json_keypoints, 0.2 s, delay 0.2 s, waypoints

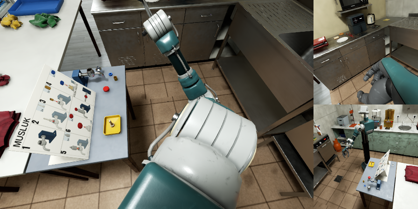R 458 -563 375, 73 -11 -67, -15 -99 1, 14, tips 16 27 124, 15 68 125, 6 44 74, -10 41 66, -22 39 60. Base. Head -57 57. Camera 89 -69 728, 29 -45 -84, -84 -54 0
{"arm": {"points": [369.9, -549.6, 456.0, 460.2, -546.4, 375.1, 455.1, -580.2, 375.4], "thumb": [15.6, 26.6, 124.0], "index": [15.3, 67.7, 125.2], "middle": [6.5, 43.7, 74.3], "ring": [-9.8, 40.7, 65.8], "little": [-21.6, 38.6, 59.8]}, "base": [0.0, 0.0, 0.000], "head": [-0.999, 0.998]}

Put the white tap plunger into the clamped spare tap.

{"arm": {"points": [369.7, -546.6, 457.7, 460.0, -543.3, 376.8, 454.8, -577.7, 377.1], "thumb": [15.6, 25.9, 124.3], "index": [15.0, 67.8, 125.1], "middle": [6.3, 43.4, 74.1], "ring": [-9.8, 40.6, 65.5], "little": [-21.4, 38.6, 59.9]}, "base": [20.4, 63.6, 0.000], "head": [-0.999, 0.997]}
